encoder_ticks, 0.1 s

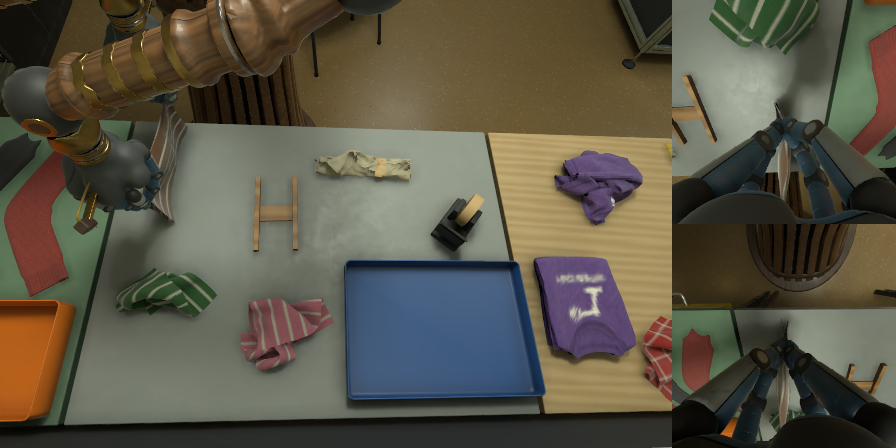R joints 43 59 -121 140 48 -98 59, 317 -70 142, 0 -3 -100, 71 70 -2, 0, tips 0 -8 183, 8 1 183, 0 11 181, -12 -2 180. L joints 14 84 -114 98 80 -66 -138, 584 -73 142, 0 -4 -100, 71 -71 3, 2, tips 0 8 181, 6 -3 182, 0 -14 177, -11 1 175. Torso joints 478. Base. Camera 890 266 800, -37 7 -93, 1 100 7
2536,2720,674,3641,2595,928,2718,0,0,-8,183,8,1,183,0,11,181,-12,-2,180,2212,3001,755,3164,2956,1303,476,2,0,8,181,6,-3,182,0,-14,177,-11,1,175,478,0,0,2048

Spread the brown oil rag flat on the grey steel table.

2485,2707,684,3613,2597,906,2744,0,0,24,161,-36,0,152,0,-28,151,25,0,152,2248,2990,748,3181,2937,1330,464,0,0,-20,161,-37,0,152,0,18,155,17,0,156,478,0,0,2048
